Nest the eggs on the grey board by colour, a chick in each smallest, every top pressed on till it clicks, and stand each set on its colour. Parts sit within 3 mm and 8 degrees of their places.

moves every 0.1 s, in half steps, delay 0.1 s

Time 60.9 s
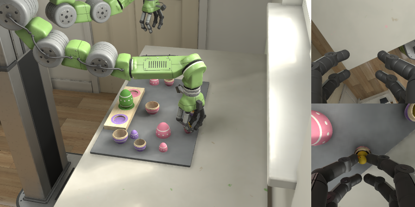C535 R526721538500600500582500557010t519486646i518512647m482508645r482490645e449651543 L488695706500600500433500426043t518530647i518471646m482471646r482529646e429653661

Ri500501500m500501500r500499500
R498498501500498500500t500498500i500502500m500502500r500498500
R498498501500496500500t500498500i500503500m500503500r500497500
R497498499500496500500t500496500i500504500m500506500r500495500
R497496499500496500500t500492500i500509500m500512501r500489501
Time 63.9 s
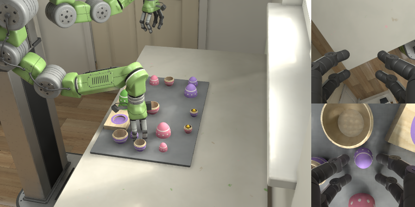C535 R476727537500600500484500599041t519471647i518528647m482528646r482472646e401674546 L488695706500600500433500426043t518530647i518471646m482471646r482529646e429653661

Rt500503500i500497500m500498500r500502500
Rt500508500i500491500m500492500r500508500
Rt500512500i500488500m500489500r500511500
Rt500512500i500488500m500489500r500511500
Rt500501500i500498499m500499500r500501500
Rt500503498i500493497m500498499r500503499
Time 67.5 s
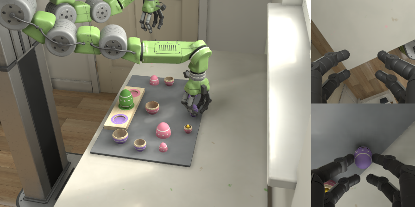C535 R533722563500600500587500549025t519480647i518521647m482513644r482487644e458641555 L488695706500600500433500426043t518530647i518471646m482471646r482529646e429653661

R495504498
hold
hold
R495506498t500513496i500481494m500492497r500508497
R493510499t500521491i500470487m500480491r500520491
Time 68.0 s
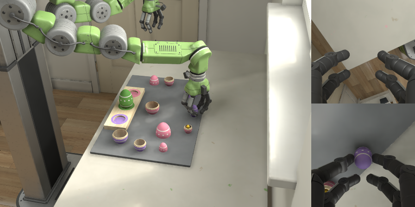C535 R533722563500600500587500549025t519480647i518521647m482512644r482487644e458641555 L488695706500600500433500426043t518530647i518471646m482471646r482529646e429653661

R492514497t500528487i500461480m500473485r500527485
R492516497
R490518498m500480488r500520488
R489522496
hold
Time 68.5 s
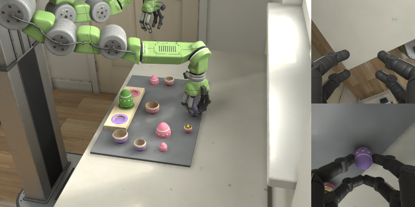C535 R533723564500600501587499549023t519482646i518520646m482505641r482495641e458642555 L488695706500600500433500426043t518530647i518471646m482471646r482529646e429653661

hold
hold
R494492496t500521491i500468485m500486493r500514493e492510502
R495464494t500518493i500473489m500491496r500509496e488506499
R485444483t500515495i500477491m500495498r500505498
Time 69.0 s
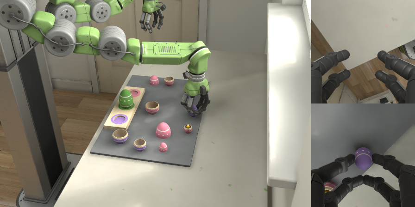C535 R533720563500600500587500549023t519481646i518520647m482505642r482494642e457643555 L489696706500600500433500426043t518530647i518471646m482471646r482529646e429653661

R466438467t500513496i500479493m500497499r500503499
R441448446t500512496i500482494m500499500r500501500
R426456429t500511496i500483495m500500499r500500499
R418470418i500484495m500501500r500499500
R415480412t500510496i500485495
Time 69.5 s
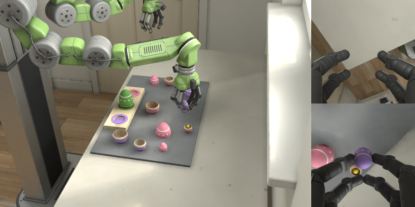C535 R518707549501600500587499549024t519480647i518520647m482507642r482493642e440650548 L488695706500600500433500426043t518530647i518471646m482471646r482529646e429652661

R412490409m500501501r500499501
R410494410t500510497i500486496r500499501
R410498410t500509497m500501501
R410500410m500501500r500499500
R413506413
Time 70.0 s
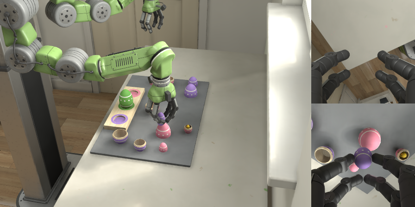C535 R495706525501600500587499549024t519480647i518521647m482508643r482491643e420657540 L488695706500600500433500426043t518530647i518471646m482471646r482529646e429652661

R422510422
R440518440i500487495
R461522461
R480514481
hold
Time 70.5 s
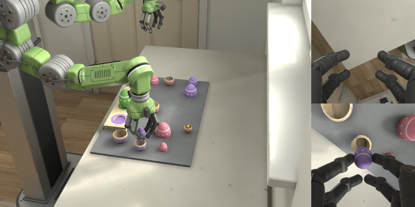C535 R482710512500600500587500549024t519480647i518521647m482509643r482491643e410660538 L488695706500600500433500426043t518530647i518471646m482471646r482529646e429652661

hold
hold
hold
R493514508
R488530517t500508498i500488497m500502501r500498501
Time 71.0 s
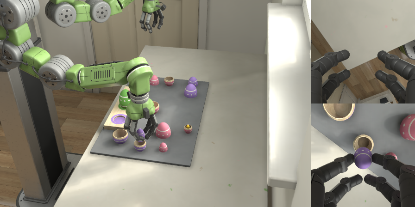C535 R481711513500600500587500549024t519480647i518521647m482509643r482491643e410661538 L488695706500600500433500426043t518530647i518471646m482471646r482529646e429652661

R491538513i500489497
R497534504t500507498m500503501r500497501
R497530499
R497522499i500490497
R499512498
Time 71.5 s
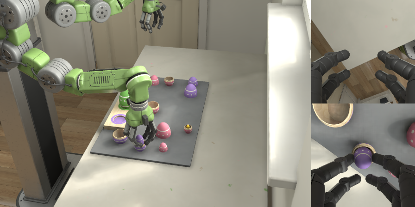C535 R480720514500600500587500549025t519480647i518521647m482512644r482488644e408664539 L489695706500600500433500426043t518530647i518471646m482471646r482529646e429652661

hold
hold
Rt500505498i500492498
R497500499499498498500t500502499i500497499
Rt500499500i500501500
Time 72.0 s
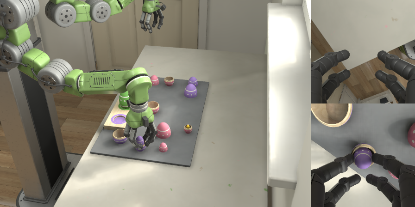C535 R481720514500600500587500549025t519480647i518521647m482512644r482488644e408665539 L488695706500600500433500426043t518530647i518471646m482471646r482529646e429652661

R498500501500496500500t500499500m500502500r500498500
Rt500498500i500502500m500503500r500497500
R500498500500496500500t500498500i500503500m500504500r500496500
R499496498t500495500i500506500m500508501r500493501
R499490498500498500500t500493500i500507500m500512502r500488502
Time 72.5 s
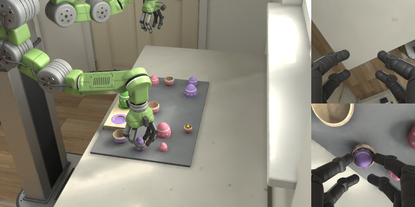C535 R481720514500600500585500552035t519475647i518526647m482518645r482482645e408665539 L489695706500600500433500426043t518530647i518471646m482471646r482529646e429652661

R497474499500498500500i500504500m500511502r500489502
R500460500t500498499i500502499m500508501r500492501
R515466499500502500500
R534482497500504500500m500503500r500497500
R564492495500504500500
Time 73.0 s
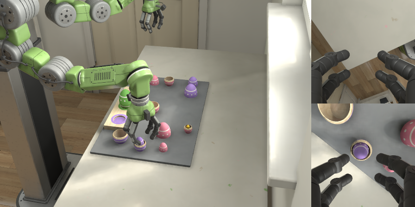C535 R486713514500600500586500551041t519472646i518529646m482528646r482472646e412661538 L488695706500600500433500426043t518530647i518471646m482471646r482529646e429652661

R588498493500504500500
R581502494500504500500
R559506494499504498500
R530504497
hold
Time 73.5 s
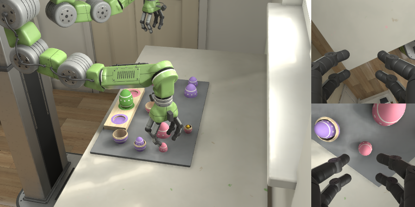C535 R502714513499600500587501549041t519472646i518529646m482529646r482471646e428657535 L489695706500600500433500426043t518530647i518471646m482471646r482529646e429652661

hold
hold
hold
hold
R500500500
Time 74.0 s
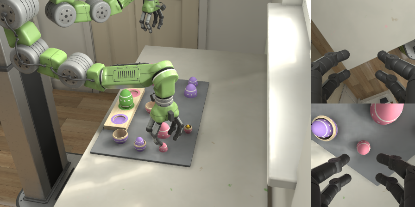C535 R502714513500600500587500549041t519472646i518529646m482529646r482471646e428657535 L488695706500600500433500426043t518530647i518471646m482471646r482529646e429652661

R500502500
hold
hold
hold
R497538499
R496574502
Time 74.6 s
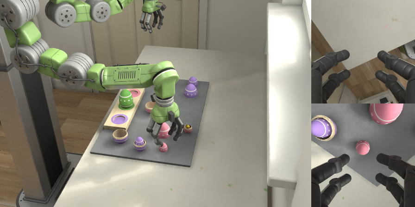C535 R502715513500600500587500549041t519472646i518529646m482529646r482471646e428658535 L488695706500600500433500426043t518530647i518471646m482471646r482529646e429652661

R496570502502500499500
R498540501
R497518499
hold
hold
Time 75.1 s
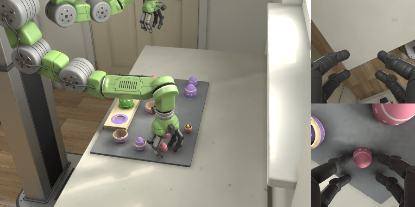C535 R502728513500600500587500549041t519472646i518529646m482529646r482471646e428662535 L489695706500600500433500426043t518530647i518471646m482471646r482529646e429652661

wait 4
R497498499
hold
hold
hold
Rt500505500i500495500m500495500r500505500
Rt500511500i500489500m500490500r500510500
Rt500512500i500489500m500489500r500511500
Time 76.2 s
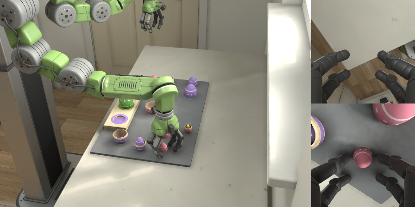C535 R502728513500600500587499549037t519474646i518527646m482527646r482473646e427662535 L488695706500600500433500426043t518530647i518471646m482471646r482529646e429652661

Rt500511500i500488500m500489500r500511500
Rt500501499i500498499m500499500r500501500
Rt500503498i500493497m500498499r500502499
R497498499
R497492499t500508498i500490497m500495498r500505498
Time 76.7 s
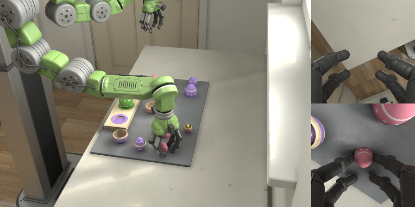C535 R502727513500600500587500549026t519480647i518522647m482517646r482483646e427662535 L488695706500600500433500426043t518530647i518471646m482471646r482529646e429652661

R498482501i500491498
R502468504
R512454512
R525444524
R544446541
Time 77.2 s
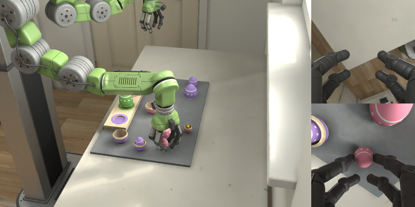C535 R505718516501600500587499549025t519481647i518522647m482513644r482487644e430658535 L488695706500600500433500426043t518530647i518471646m482471646r482529646e429652661

R563460556e561466515
R573476564e570466520
R574488566
R564494558500500500500
R546498544
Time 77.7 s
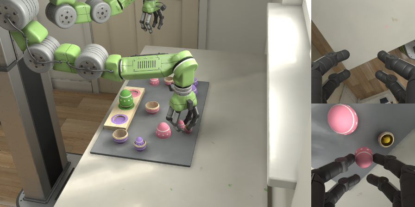C535 R522713530500600500587500549025t519481647i518522647m482513644r482487644e446648540 L489695706500600500433500426043t518530647i518471646m482471646r482529646e429653661

R526498525
R509498509
hold
hold
hold
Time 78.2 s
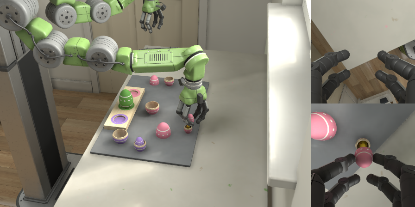C535 R527712535500600500587500549025t519481647i518522647m482513644r482487644e450646542 L488695706500600500433500426043t518530647i518471646m482471646r482529646e429653661

hold
R492520506
R487536511
R490534507
R496518502
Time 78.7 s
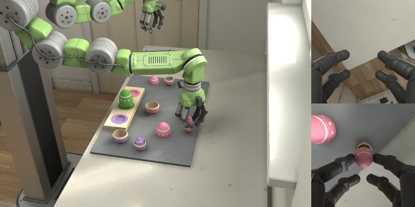C535 R526718537500600500587500549025t519481647i518522647m482513644r482487644e449648542 L488695706500600500433500426043t518530647i518471646m482471646r482529646e429653661

R497516499
R497518499
R497516499
R497512499
hold
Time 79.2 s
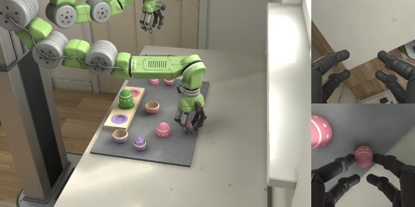C535 R526722537500600500587500549025t519481647i518522647m482513644r482487644e449650542 L488695706500600500433500426043t518530647i518471646m482471646r482529646e429653661

hold
hold
R496508500t500508497i500486496m500497499r500503499
R493510499t500516493i500475490m500486494r500514494
R493514499t500525489i500464483m500475487r500525487
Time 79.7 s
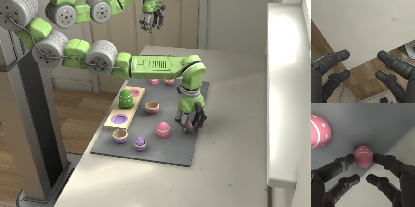C535 R526722537500600500587500549025t519481647i518522647m482512644r482488644e449650542 L488695706500600500433500426043t518530647i518471646m482471646r482529646e429653661

R493516499t500527487i500461480m500475486r500525486
R493518499m500480488r500520488
R491522500
hold
hold
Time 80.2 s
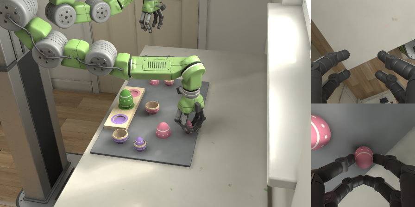C535 R525723537501600501587499549023t519482646i518521646m482505641r482495641e449650542 L488695706500600500433500426043t518530647i518471646m482471646r482529646e429653661

hold
R496494500t500521491i500468486m500487493r500513493
R496470506t500518493i500473489m500491496r500509496
R495454527t500515495i500477492m500495498r500505498
R489450552t499513495i500480493m500497499r500503499
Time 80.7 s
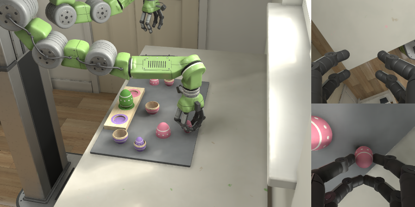C535 R526719538500600500587500549023t519482646i518521646m482506642r482494642e448649544 L489696706500600500433500426043t518530647i518471646m482471646r482529646e429653661

R481460580t499512496i500482494m500499500r500501500
R476470603t500511496i500483495m500500501r500500501
R476480612i500484495m500501500r500499500e486502549 Le503498501
R477486613t500510497i500485496m500501500r500499500
R477492613m500501500
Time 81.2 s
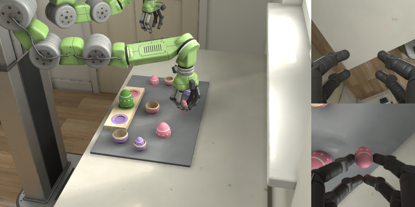C535 R521711563500600500587500549024t519481647i518522647m482507643r482493643e443648556 L488695706500600500433500426043t518530647i518471646m482471646r482529646e429653661

R477492613t500509497i500486496r500499501
R477494613m500501501
R476496616
R476500616
R477498613i500487496m500501500r500499500
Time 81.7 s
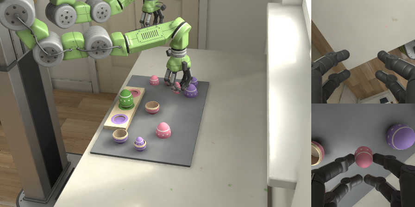C535 R515710594500600499587500549025t519481647i518522647m482509644r482491644e443645570 L488695706500600500433500426043t518530647i518471646m482471646r482529646e429653661

R479498608
R479498599
R484498577
R487498551
R492498524
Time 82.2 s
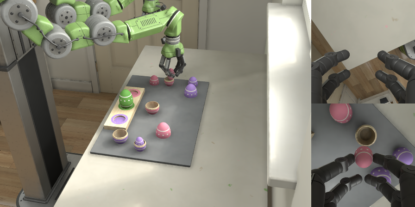C535 R511710620500600499587500549025t519481647i518522647m482509643r482490644e444640582 L489695706500600500433500426043t518530647i518471646m482471646r482529646e429653661

hold
hold
hold
R497498499
hold
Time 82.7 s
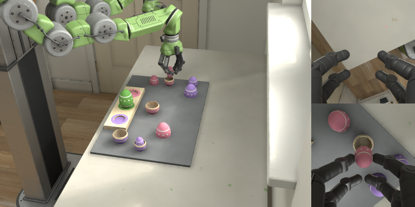C535 R511710622500600500587500549025t519481647i518522647m482509643r482490644e444640582 L489695706500600500433500426043t518530647i518471646m482471646r482529646e429653661

R495506503t500508497i499488496m500501500r500499500
R491520509m500502500r500498500
R489532510t500507498i499489497m500502501
R494534505i499490497m500502501r500498501
R497530499i499490497
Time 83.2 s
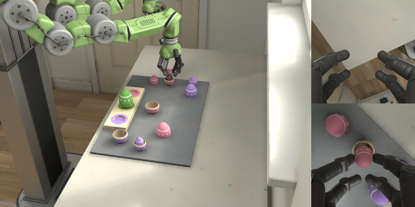C535 R509716624500600500587500549025t519481647i518522647m482511644r482489644e444642584 L488695706500600500433500426043t518530647i518471646m482471646r482529646e429653661

R497524499i499490497
R496516497i499490497m500501500
R496506497i499490497
hold
R497498499
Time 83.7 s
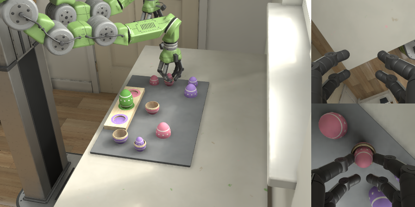C535 R510720624500600500587500549025t519481647i518522647m482513644r482488645e444643584 L488695706500600500433500426043t518530647i518471646m482471646r482529646e429653661

hold
Rt500504499i500495499
R497498499500498500500t500499500i500499500
Ri500501500m500501500r500499500
R497498499500496500500t500498500i500502500m500502500r500498500
Rt500498500i500502500m500503500r500497500
R499498498502496499500t500497499i500503499m500504500r500496500
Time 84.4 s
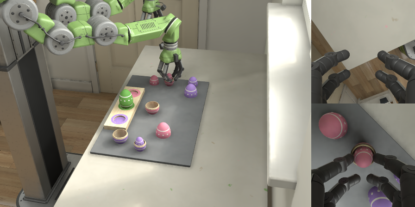C535 R510720624500600500586500551029t519479647i518524647m482514644r482487645e445643584 L488695706500600500433500426043t518530647i518471646m482471646r482529646e429653661

R499496498t500493499i500507499m500511501r500488501
R496494497500496500500t500492500i500507500m500513502r500486502
R493480499499494498500t500494500i500504500m500512502
R490460503499490498500r500493501
R464452513500478500500e474504501
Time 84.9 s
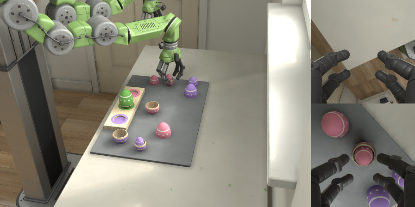C535 R509717624501600500584499554044t519470647i518530647m482527646r482473646e443643583 L489695706500600500433500426043t518530647i518471646m482471646r482529646e429653661

R424462530501466502500e447526501
R407488536498458501500m500501500e438532501
R417510531498456501500r500499500
R445518520501466502500
R475512508501484502500
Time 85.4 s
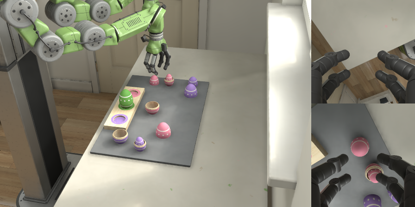C535 R492713631501600500562500578044t519470647i518530647m482530646r482471646e430650583 L488695706500600500433500426043t518530647i518471646m482471646r482529646e429652661

hold
hold
R497498499500500500500
R497520499
R497560499
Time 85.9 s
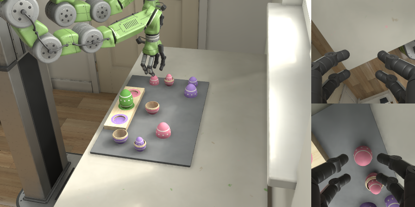C535 R491714632500600500559500581044t519470647i518530647m482530646r482470646e430650584 L489695706500600500433500426043t518530647i518471646m482471646r482529646e429652660

R497574499
R499556498
R499528498
hold
R496500497
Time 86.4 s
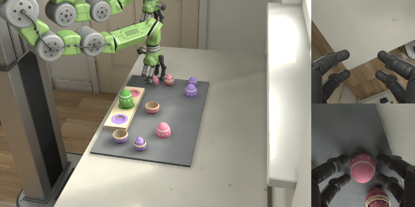C535 R491728632500600500559500581044t519470647i518530647m482530646r482470646e430654584 L489695706500600500433500426043t518530647i518471646m482471646r482529646e429652660

hold
hold
Rt500506500i500494500m500495500r500505500
Rt500511500i500488500m500489500r500511500
Rt500512500i500488500m500488500r500512500
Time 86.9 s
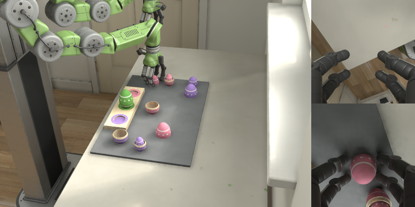C535 R490728632500600500559500581030t519477647i518523647m482523647r482476647e430654584 L489695706500600500433500426043t518530647i518471646m482471646r482529646e429652661

R497498499t500512500i500488500m500488500r500512500
Rt500505498i500492497m500493498r500507498
Rt500515493i500476489m500477490r500523490
Rt500526486i500462478m500463479r500536479
Rt500528485i500460476m500461476r500540476
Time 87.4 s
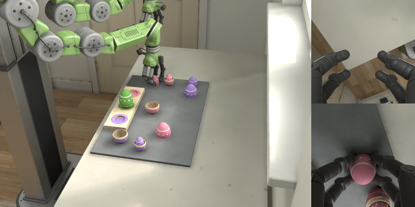C535 R490728632500600500559500581020t519482646i518518646m482519646r482480646e430654584 L488695706500600500433500426043t518530647i518471646m482471646r482529646e429652660

R497496499t499526486
R497492499t498524488
R499480498t498523488m500461476r500539477
R499462498
R509442496
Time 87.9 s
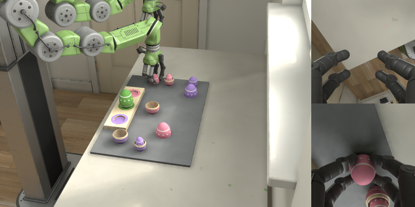C535 R491724632500600500559500581018t520485645i518518646m482519646r482480646e430653584 L488695706500600500433500426043t518530647i518471646m482471646r482529646e429652660

R524422490
R548426484
R569448478
R573478476
R559500480t498521490m501461477r501539477
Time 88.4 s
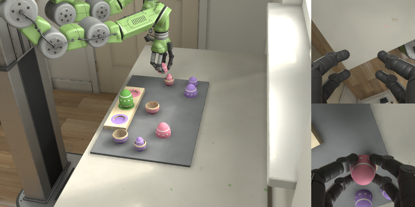C535 R504709628500600500559500581016t520486644i518518646m482519646r482480646e440643585 L488695706500600500433500426043t518530647i518471646m482471646r482529646e429652660

R535508485
R512504492
hold
hold
hold
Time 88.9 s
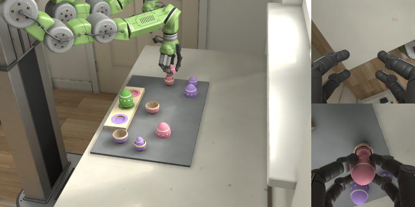C535 R509711626500600500559500581016t520486644i518518646m482519646r482480646e444641585 L488695706500600500433500426043t518530647i518471646m482471646r482529646e429652660

R492514506
R486528511i501462477m501461476r501540476
R486534509
R492532502t497520490i501462477m501461476r501540476
R497526499i501462478m501461476r501540476e504514503
